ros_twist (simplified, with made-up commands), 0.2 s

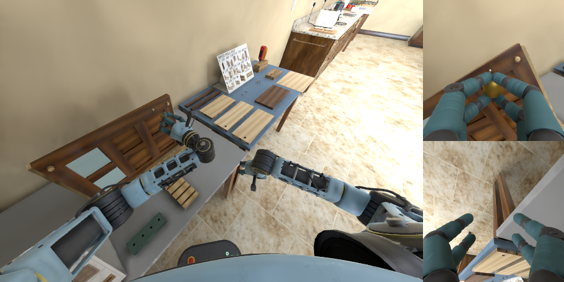R 413 -248 857, 32 -13 -94, 39 92 1, 59, tips 19 -38 131, 19 38 131, -19 38 131, -19 -38 131. L 579 97 1087, 80 60 1, 51 -68 -53, 0, tips 19 5 128, 19 -9 131, -19 -11 128, -19 7 130. Base. Camera 129 -14 1463, 63 -10 -77, -16 -99 0

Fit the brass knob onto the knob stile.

right_twist: {linear: {x: 0.000, y: 0.000, z: 0.000}, angular: {x: 0.00, y: 0.00, z: 0.00}}
right_gripper: {position: 0.059}
right_thumb: {thumb_x: 0.000, thumb_y: 0.000, thumb_z: 0.000}
right_index: {index_x: 0.000, index_y: 0.000, index_z: 0.000}
right_middle: {middle_x: 0.000, middle_y: 0.000, middle_z: 0.000}
right_ring: {ring_x: 0.000, ring_y: 0.000, ring_z: 0.000}
left_twist: {linear: {x: 0.063, y: 0.059, z: 0.003}, angular: {x: -0.04, y: -0.04, z: 0.01}}
left_gripper: {position: 0.000}
left_thumb: {thumb_x: 0.000, thumb_y: 0.000, thumb_z: 0.000}
left_index: {index_x: 0.000, index_y: 0.000, index_z: 0.000}
left_middle: {middle_x: 0.000, middle_y: 0.000, middle_z: 0.000}
left_ring: {ring_x: 0.000, ring_y: 0.000, ring_z: 0.000}
cmd_vel: {linear: {x: 0.000, y: 0.000}, angular: {z: 0.00}}
